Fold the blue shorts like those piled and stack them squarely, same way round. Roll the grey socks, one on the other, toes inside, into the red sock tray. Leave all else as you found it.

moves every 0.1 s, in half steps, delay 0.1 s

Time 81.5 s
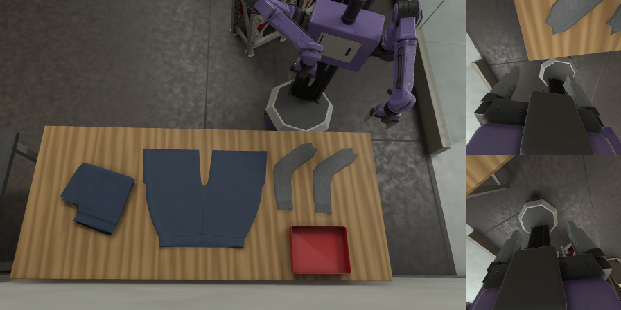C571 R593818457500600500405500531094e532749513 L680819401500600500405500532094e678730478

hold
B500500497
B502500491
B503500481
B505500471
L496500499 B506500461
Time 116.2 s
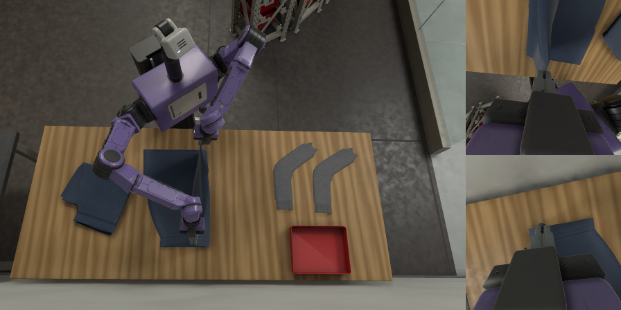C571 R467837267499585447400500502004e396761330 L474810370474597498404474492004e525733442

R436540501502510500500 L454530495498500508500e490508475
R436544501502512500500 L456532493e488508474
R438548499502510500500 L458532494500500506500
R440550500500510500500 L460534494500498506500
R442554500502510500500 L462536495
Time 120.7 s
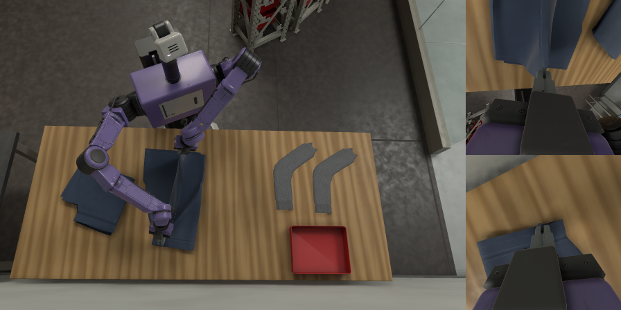C571 R430864267488586450403500523004e379772337 L451828366466594499406466497004e520734419

R579502499500488500500e548514489 L533500506500488500500 B499500475
R579502499500486500500 L533500506500488500500 B500500474
R579502497500486500500 L534500504500488500500 B500500474
R580504495500486500500 L534500502500488500500 B500500475
R581502498500486500500 L534500504500486500500 B500500475
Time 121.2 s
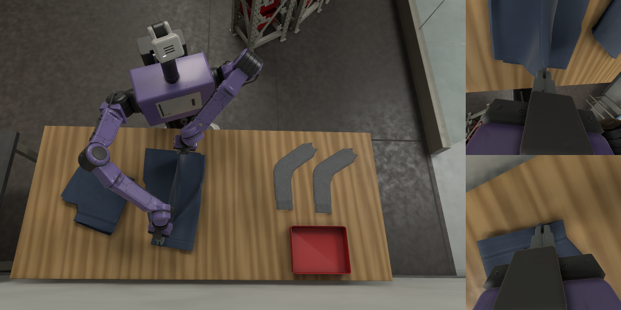C571 R429864268488586450403500523004e380774340 L450828366466594499406466498004e521733416

R581502498500488500500 L535498507500486500500 B500500476
R579502497500488500500e547518493 L535500507500488500500 B500500476
R579502497500488500500 L534500504500488500500 B500500477
R577502498500486500500 L532500504500488500500 B500500477
R577502498500486500500 L532500504500488500500 B500500478
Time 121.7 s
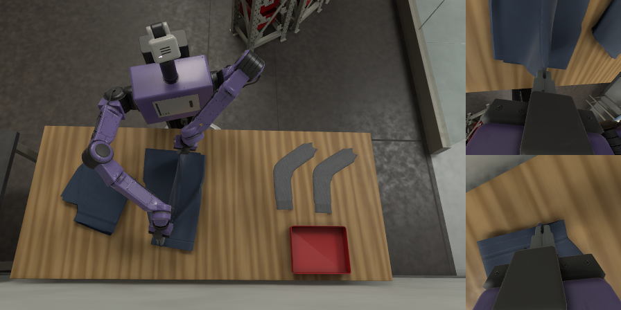C571 R430864267487586450403499523004e381777344 L451828366466594499406466497004e522731414

R573500498500488498500 L532500506500488500500 B500500479
R572500499500488498500 L532500506500488500500 B500500480
R568500498500490500500e540520496 L530500505500488500500 B500500481
R566500498500490500500 L528500505500490500500 B500500482
R563500497500490500500 L528500505500490500500 B500500484
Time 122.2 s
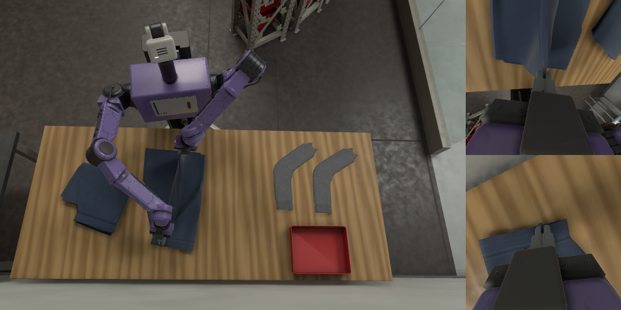C571 R431864268488586450403499522004e383781347 L451828366466594498406466496004e523730413

R558500498500490500500 L526500504500492500500 B500500485
R556500499500490500500 L524500504500492500500 B500500486
R552500499500492500500 L522500503500492500500 B500500487
R548500499498492500500 L520500503500492500500 B500500489
R544500499 L518500502500492500500e516504512 B500500491
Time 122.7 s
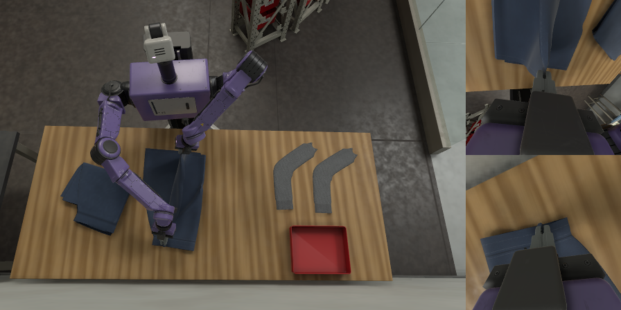C571 R434864267489586450402499521004e386783349 L452828366466594498406466495004e525730413

R537500499498494500500 L518498502500494500500e514504512 B500500492
R533502500500494500500 L516500504500494500500e512502509 B500500493
R529500499 L514500503e508502508 B500500495
R525500500500496498500 L510500502500496500500 B500500497
R521500499 L508498500
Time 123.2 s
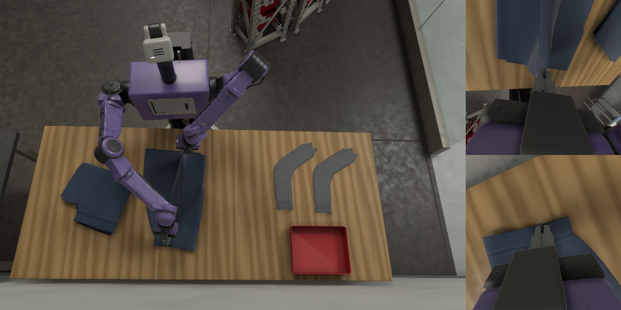C571 R437864267489586450402499519004e388785351 L453828367466594497406466494004e526730413

R516500500500498500500 L506498500
R512502501500498500500 L504500501500498500500
R508500500 L504500501
hold
hold
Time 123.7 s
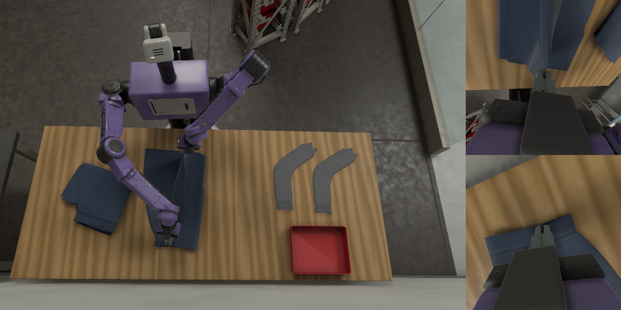C571 R439864267490586449402500518004e390786351 L454828367466594497406466493004e527730414

hold
R500498500 L491508502e500504485
R498498500 L480514505502502500500e498508468
R496496499 L469524507502504500500e495512455
R496496499 L463528507504504501500e488514448
R496494499 L457532508504506501500e476512449
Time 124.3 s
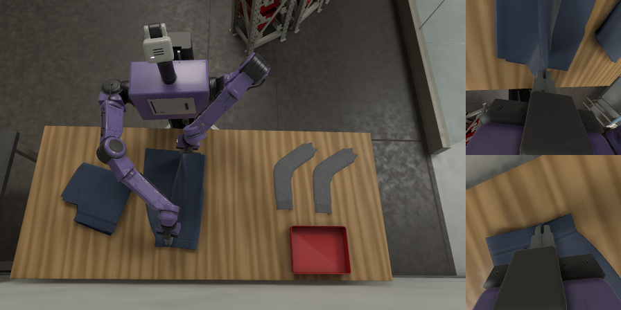C571 R439863267490586449402500518004e389785351 L451831367466594498406466493004e526732408

R496494499 L454534509504506501500e465508450
R496494501 L450538512504506501500e454508452
R494496500 L448542512504506501500
R494496500 L445544513503506503500
R494498499 L443546513503506503500
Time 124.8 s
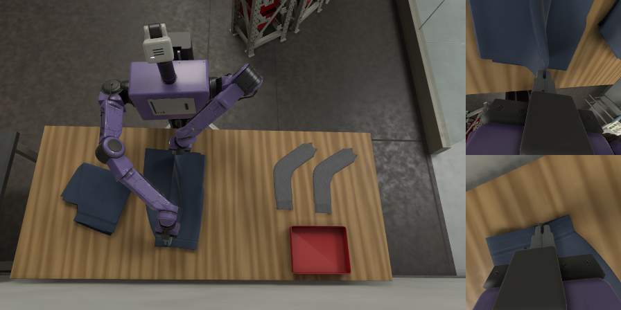C571 R438862267491586449402500518004e388785351 L442838369466594503406467496004e516734398

R494498499 L444546511502506500500
R494498499 L444548511502506499500
R492498500 L444548511502506499500
R492500500 L443550513502506499500
R494500500 L446548511502506499500
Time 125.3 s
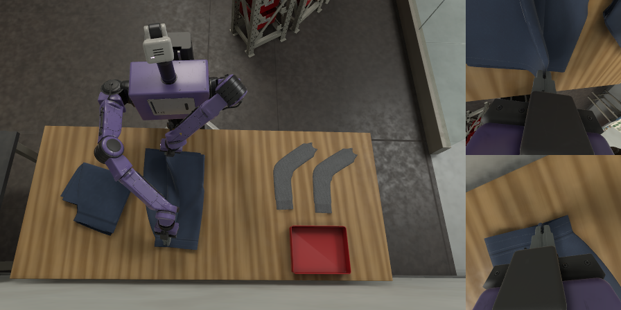C571 R437862267491586449402500518004e387784351 L430848372467594506406467499004e502737389

R494502500 L448548512
R494502500 L450544510502504500500
R494502500 L454544511502504500500
R494502500 L456540510502506499500
R496502501 L461538507
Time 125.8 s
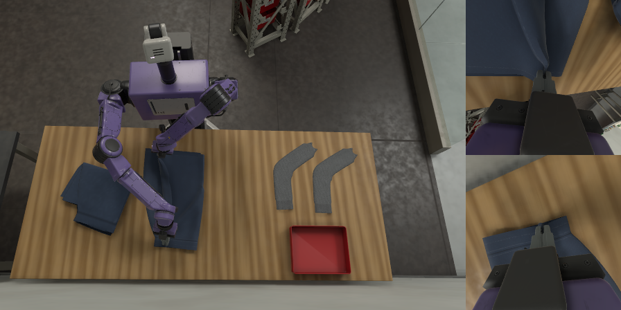C571 R435862267491586449402500518004e386784351 L420858374468594509405468502004e489743384

R496502501 L466534506500504498500
R496502501 L471528507e469526484
L480518505500502500500e483520485
L489508503e494512490
Le499506496
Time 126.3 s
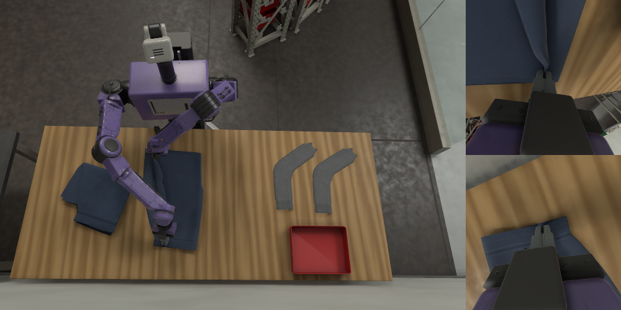C571 R434863267491586450402500518004e386783351 L414864375470595510405469504004e483747381

hold
hold
L500500502
Le517512482
Le529520468
Le537528460
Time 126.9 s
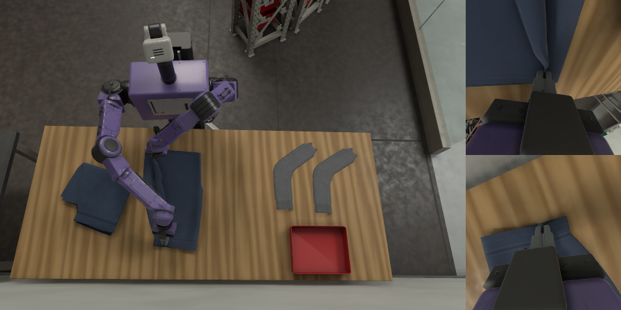C571 R434863268491586450402500518004e386783351 L413864375470595510405469504004e485749379

Le541534459
R500500500500502500510 L500500500502500500510e544540457
R500500500500500500505 L500500502500500498505e536536464
L498500500501500496497e521528474
R498502501500498500505 L498500500499500496505e505516487
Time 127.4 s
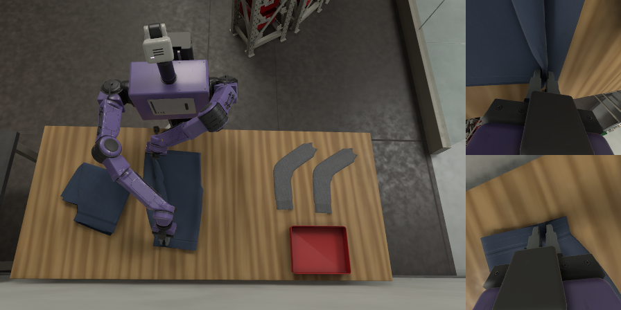C571 R434863267490586450402500519009e386783351 L413864375470595510405470504008e492755372

R495502503500498500511 L496500501500500494509
R493500504 L494500500500500492500
R491500504500496500507 L491500502500500492507
R489500503 L489500501500500490500
R487500503500496500500 L487500503499500489500
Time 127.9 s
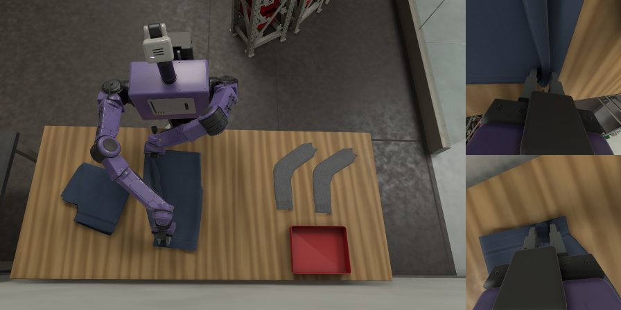C571 R433863268491586449401500517027e384783351 L412864375475596510403474504027e489756372

R489500503 L489500501e484510498
L493500502500500494500e504524483
Le524540469
Le534550463
R496502501500498500500 L494500499e522546470
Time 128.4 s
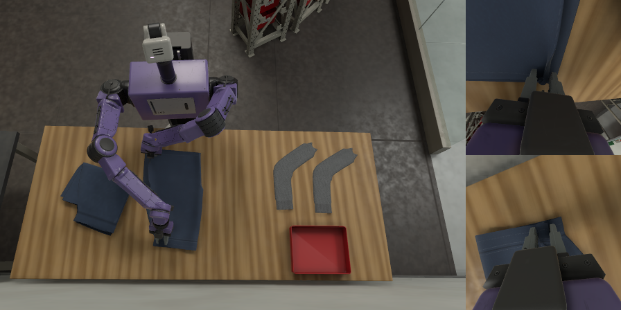C571 R432863268492586449401500515027e382782351 L410864376480597510402479505027e490762368

R487500503 L486500499499500496500e505536481
R478500505500496500500 L477500501e484524492
R470500505 L471500501498500493500e469516499
R466500504500496500500 L468502502500500494500
R464502503 L465500501500500492500
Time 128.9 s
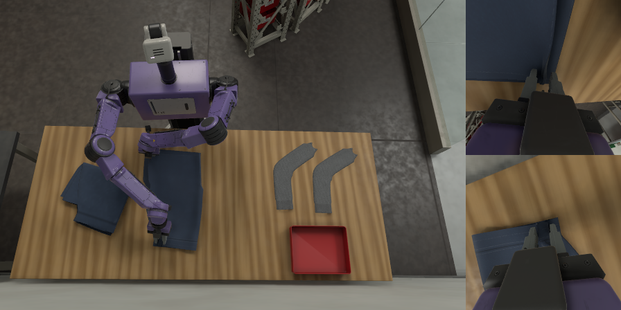C571 R428863269493586449401500514027e378780351 L407864376482598510402482504027e488767366

R462500503500496500500 L465500501
R462500503 L465500501
R460498504e464494505 L463498501500500502500
R460496504500498500500e459496506 L461496501499500506500
R460492502 L463492501500500508500
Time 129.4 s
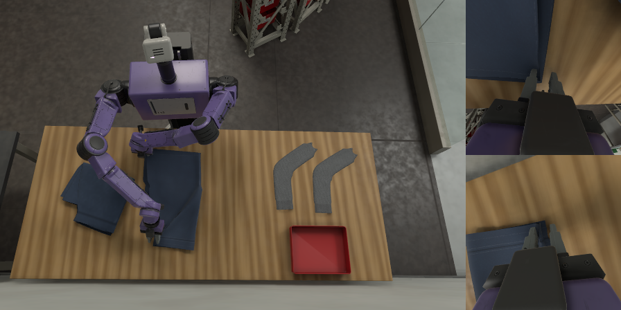C571 R420863270494586449401500512027e371779352 L400864376485598510401485504027e481769367

R465490501500498500500 L467488500500500508500
R474484504502496500500 L478484499500500510500
R482480506506496500500 L488480497500500510500
R489470510508496500500 L497474495501500513500
R493460513510496500500 L500466492501500513500
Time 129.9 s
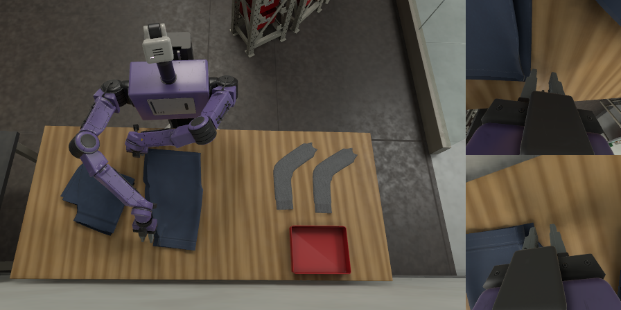C571 R414860271496587450400500509027e365777354 L394862376479597510402478505027e481769367

R497450514510496500500 L505460489501500511500e537492493
R498446516511498499500 L507456487500500510500e539492493
R500446516511498499500 L509456488500500508500
R500448515 L511460488500500508500
R500462510506498500500 L509470490
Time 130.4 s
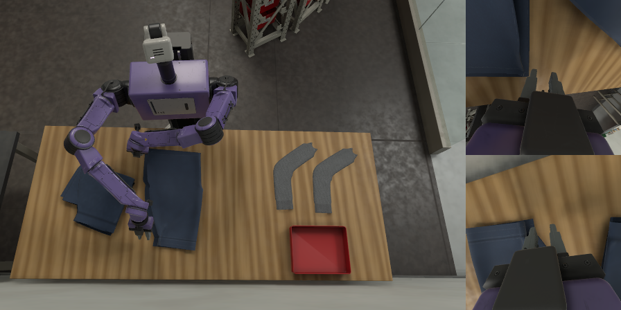C571 R414851273497590456400500507027e362772356 L395853374472595510404471504027e489767366

R499478506
hold
hold
hold
hold
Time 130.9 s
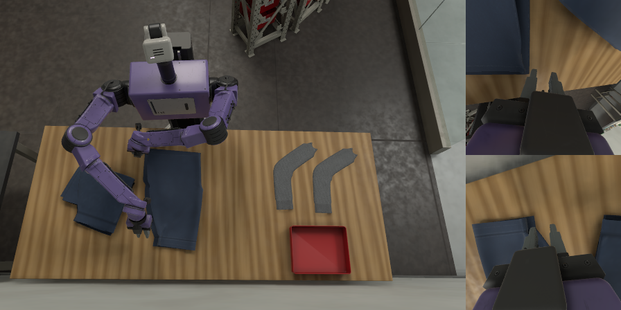C571 R414847274498591458400500507027e362771357 L396851373470595510405469504027e491766366

R511502497502500500500 L521490491499508498503
R522504493504500501497 L540482479497516497505
R533508490506500500500 L562474468495522495500
R538510487508500500496 L573470463494526492500e564500493
R540512487508500500500 L582468459492530490500
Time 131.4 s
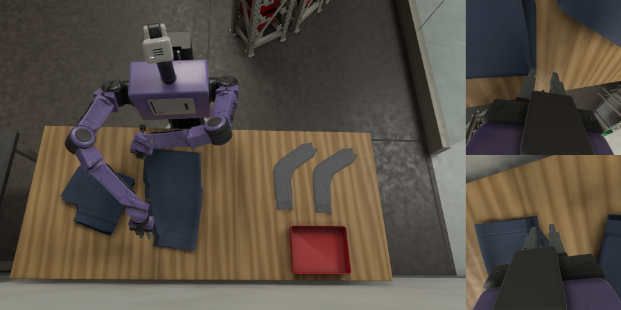C571 R418848273497592461400500507021e367773355 L404847368473596511405472515032e498765365

R540514487511500499497e544532482 L587466456490534489506
R540516487511500499500e546536483 L592466453490538489500
R540518487511500499496 L596464452491540487503
R538520487511500499500 L599466449491542487500
R533524490513500499497 L599468449489542487503e565502510
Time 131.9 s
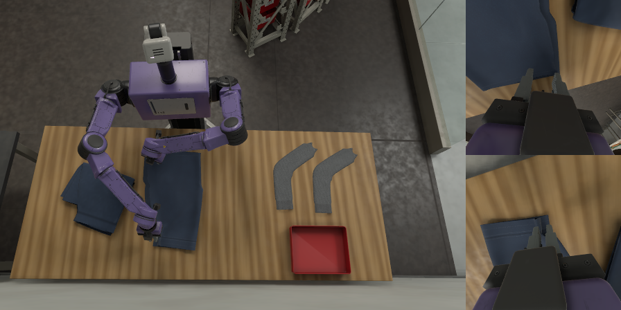C571 R426851270498595468400500507014e376779352 L423840359483598510411480540041e513765366

R525526492513500499500 L595472449489544485500
R518526492513500499500 L593476451489546485503
R512528495 L588482452491548487500
R507532496506500500497 L584488453492550492500e555518510
R505536497 L579492456493550494500e556526508
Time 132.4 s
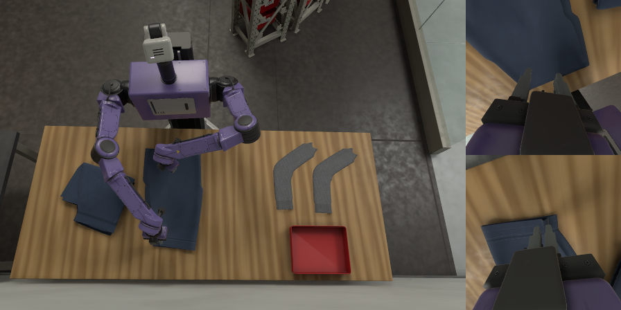C571 R430857269498597476400500507006e384787350 L441835349493600506427490568047e525766368

R502536499 L577494457493550496504e554532507
R498532500 L574494459495550497500
R494526499 L570494460495550497500
R488522499 L565494463495550497500
R485518500 L561494464495548497505
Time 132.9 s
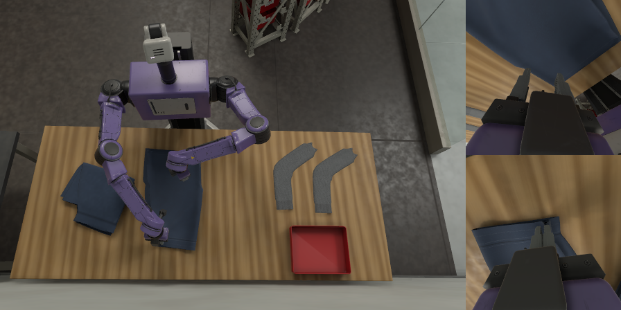C571 R429863268498597476400500507006e386790350 L456834340497600504456495590051e536772370

R484514500 L556496466497546497500
R484512500 L553496470497544497500
R484508500 L546498472497542497500e527526507
R484508500 L541498475496540499503
R487506501 L534498478496536499500
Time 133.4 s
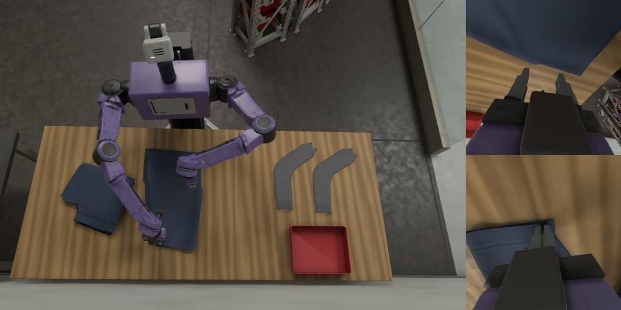C571 R426865268498597476400500507006e383791350 L467833334499600502486498599059e542776372

R490504500 L532500481496534499500
R492502500 L524500485497530497500
L520500486499526498500
L513500491499518498500
hold
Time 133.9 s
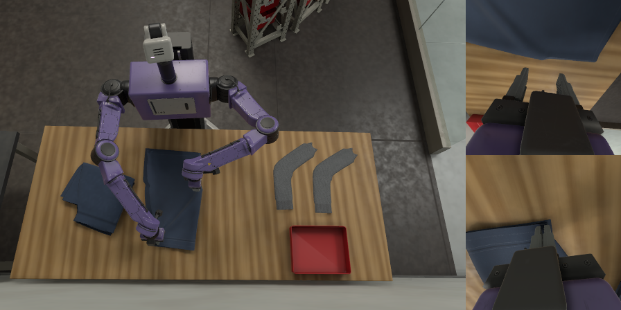C571 R425866268499597476400500507006e382790350 L472833331500600501507499600059e544779373

hold
R498500501
hold
hold
hold
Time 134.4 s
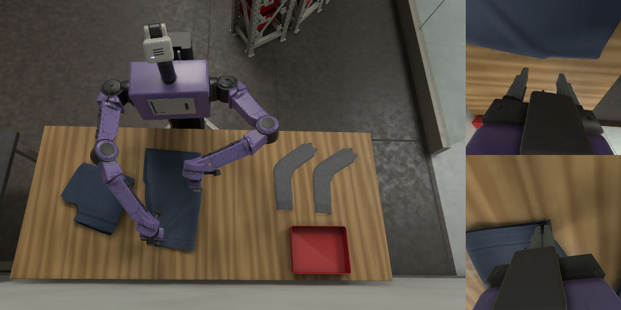C571 R424866268499597476400500507006e381790350 L472833330500600500508500600059e544779373

R497480505500496500504
R495460513500490500507
R493442521500486500500e459460506
R493436527500482500504e452460509
R490438533502476500500
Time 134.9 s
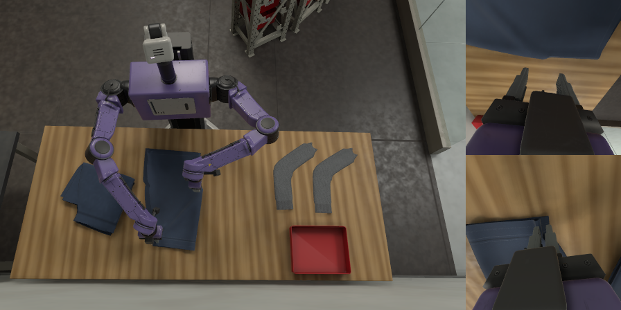C571 R423858271500597476400500500017e376785351 L472833330500600500508500600059e544779373

R486442540506468501505
R480446547509462504500
R478448554509460504506
R475452560511458505500
R473454566512456503506
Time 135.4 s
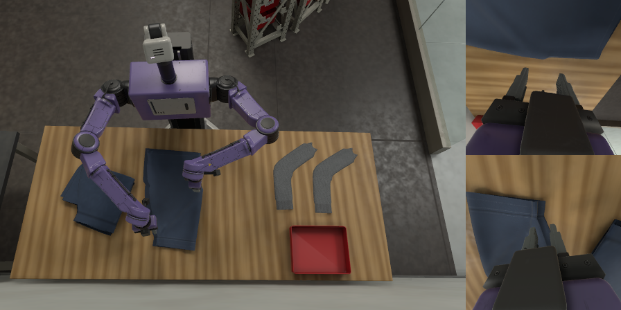C571 R420847281503598481403498475028e365777354 L472833330500600500508500600059e544779373

R472456569512452503500
R473460574512452503506e440484524
R479466577513450505500e447490524
R485470579513450505504
R491476578511448507500
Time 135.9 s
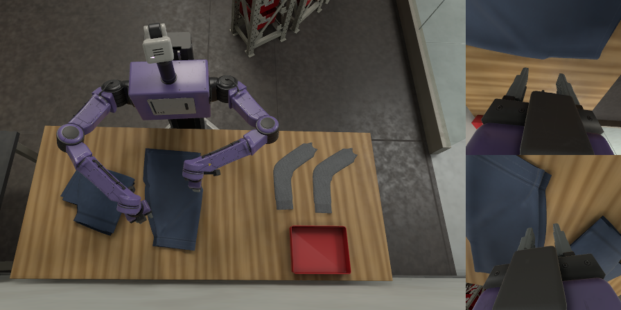C571 R415839295506599490417499444044e353773359 L472833330500600500508500600059e544779373

R496478575509448506503
R498482576507450506500
R500484574505450505504e468496519
R498486574505450505500e468500519
R501486572503452505500e471500517
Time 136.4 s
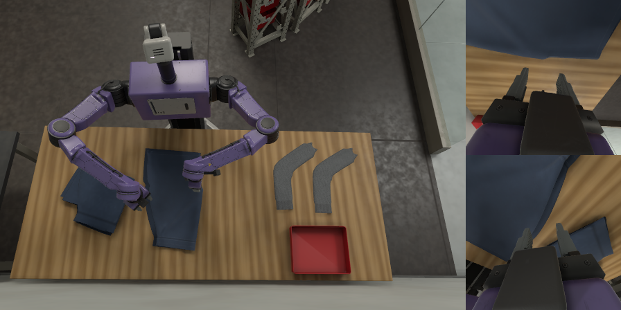C571 R414836311504600495442499419051e346771364 L472833330500600500508500600059e544779373

R499488570503454505500e475498517
R502490568503456505505e478498515
R502492565505456505500
R501494562505460505503
R501494556503462503500
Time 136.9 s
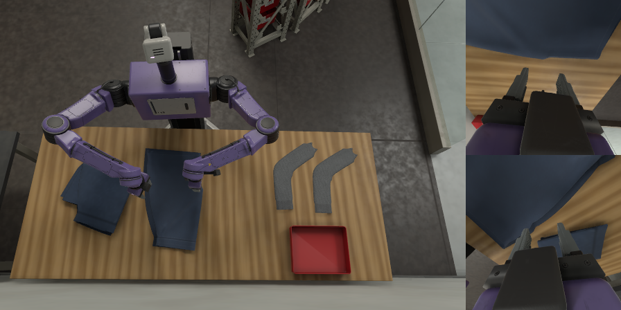C571 R414834324502600498470499405059e341771367 L472833330500600500508500600059e544779373

R501496552503466503500
R501496548501470502500
R502498542501474502500
R501500529501482502500
hold
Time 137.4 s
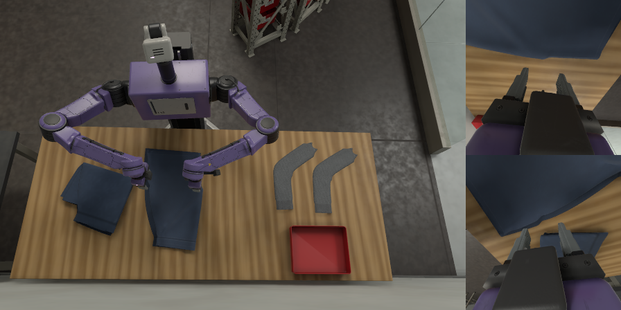C571 R415833334500600499490499400059e339770369 L472833330500600500508500600059e544779373

hold
hold
hold
R500508500 L498508500
R500520498e500516494 L498520500
R500532498 L496532499
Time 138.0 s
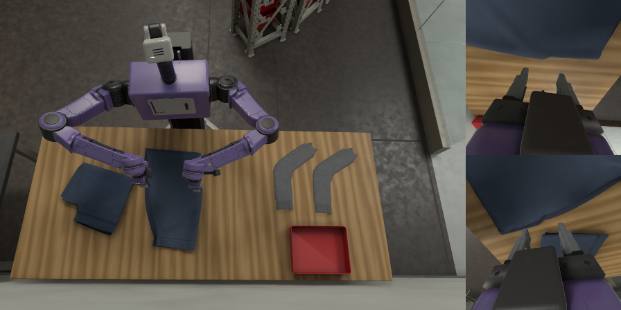C571 R415834334500600500492500400059e339771369 L472834330501600500508500600059e544779373

R500538498 L494538499
R500542498 L492542498
R500546498 L492546498e500530492
R500550498 L492550498
R500554498 L492554498
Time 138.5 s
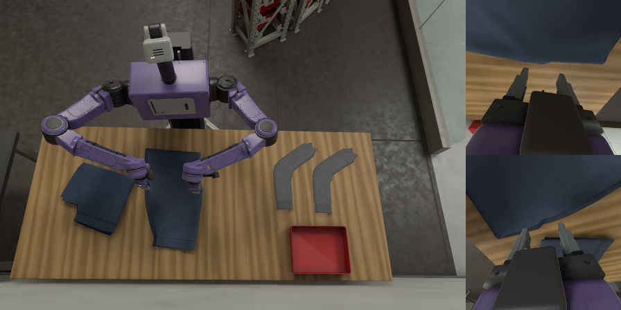C571 R415843334500600500492500400059e339775367 L471843330501600500508500600059e544784371

R502556499 L492556498
R502558499500498500500e501532488 L492556498500498502497
R502556499 L492558498500498502497
R500556498500498500497 L492556498
R501554496500500500497 L492556498e494534492
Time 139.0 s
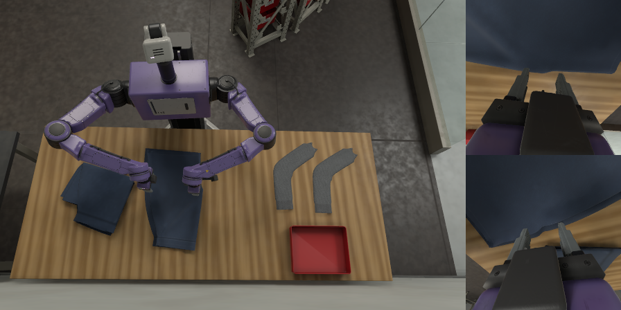C571 R415855333500600500492500400059e340781364 L469855329500600500507500600056e542790369

R500552498500500500497 L492552498
R502548499 L492548500
R500544498 L494544499
R500540498 L494538499
R500534498 L494534499
